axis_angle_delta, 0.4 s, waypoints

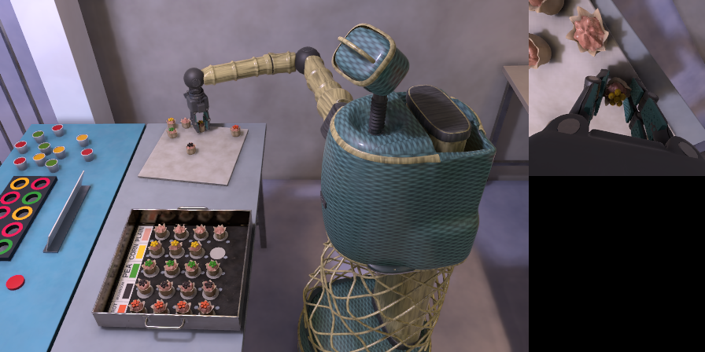R 550 -728 42, 1 0 -100, -96 -28 -1, 36. Base. Camera 530 1080 1261, -10 -75 -65, -98 18 -5

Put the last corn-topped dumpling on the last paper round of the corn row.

position: 0.1 0.0 2.3; rotation: -0.45 0.58 -0.68 0.1; gripper: 3.6
base: 0.0 0.0 0.0
